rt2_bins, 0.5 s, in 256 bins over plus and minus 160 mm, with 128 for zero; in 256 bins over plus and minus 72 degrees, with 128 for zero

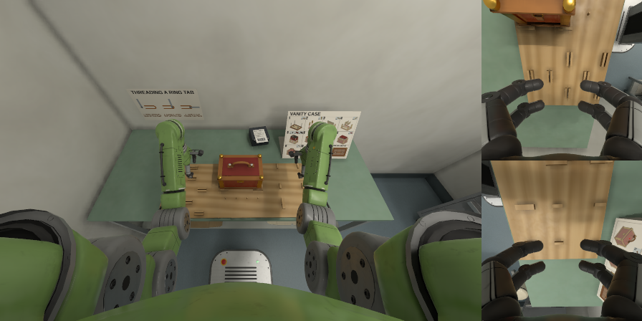R 515 -298 188, 0 0 -100, 100 1 0, 51, tips 18 -33 132, 18 34 132, -18 34 132, -18 -34 132. L 502 246 211, 0 0 -100, -100 -1 0, 51, tips 18 33 133, 18 -34 132, -18 -34 132, -18 34 132. Base. Head 0 56. Camera 104 1 874, 56 0 -83, 0 -100 0

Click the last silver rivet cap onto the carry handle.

0 128 128 128 128 128 128 153 128 128 128 128 128 128 128 128 128 128 128 128 127 131 129 128 128 128 154 128 128 128 128 129 128 128 128 128 128 128 128 128 128 128 128 128
